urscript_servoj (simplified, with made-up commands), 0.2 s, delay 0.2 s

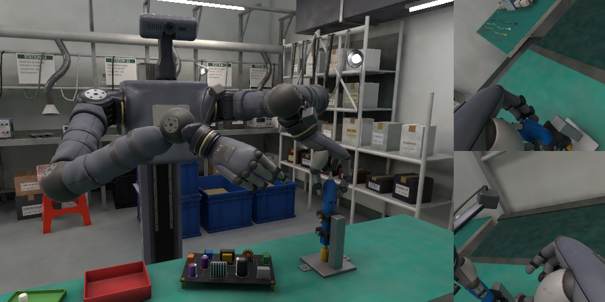R joints 59 18 -50 94 -132 55 -101, 622 84 221, 0 83 -56, 100 -1 0, 18, tips 15 24 125, 15 70 125, 6 44 74, -10 40 66, -22 39 59. L joints 96 28 -94 81 64 -110 119, 619 225 173, 0 0 -100, -30 -95 0, 21, tips 14 -28 124, 24 -64 125, 6 -64 125, -10 -43 56, -22 -42 51. Torso joints 585. Base. Camera 1148 -252 381, -90 39 -18, 40 92 0
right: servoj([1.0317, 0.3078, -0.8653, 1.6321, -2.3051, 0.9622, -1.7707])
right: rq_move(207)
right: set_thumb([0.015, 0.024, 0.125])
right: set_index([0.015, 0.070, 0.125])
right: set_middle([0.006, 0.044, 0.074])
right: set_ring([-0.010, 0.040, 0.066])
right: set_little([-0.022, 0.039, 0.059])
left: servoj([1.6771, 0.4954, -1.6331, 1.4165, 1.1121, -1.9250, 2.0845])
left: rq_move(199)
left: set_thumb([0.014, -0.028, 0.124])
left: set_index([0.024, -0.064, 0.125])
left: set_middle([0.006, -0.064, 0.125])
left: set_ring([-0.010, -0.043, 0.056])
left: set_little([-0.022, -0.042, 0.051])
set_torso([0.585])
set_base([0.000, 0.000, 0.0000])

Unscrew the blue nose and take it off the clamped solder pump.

right: servoj([1.0328, 0.3078, -0.8651, 1.6336, -2.3050, 0.9647, -1.7693])
right: set_thumb([0.015, 0.023, 0.125])
right: set_index([0.015, 0.071, 0.125])
right: set_middle([0.006, 0.043, 0.075])
right: set_little([-0.021, 0.039, 0.060])
left: servoj([1.8179, 0.4497, -1.8543, 1.3755, 1.3013, -1.8356, 2.1800])
left: rq_move(183)
left: set_thumb([0.014, -0.024, 0.124])
left: set_index([0.024, -0.067, 0.126])
left: set_middle([0.006, -0.068, 0.126])
set_torso([0.583])
set_base([0.000, 0.000, -0.0001])
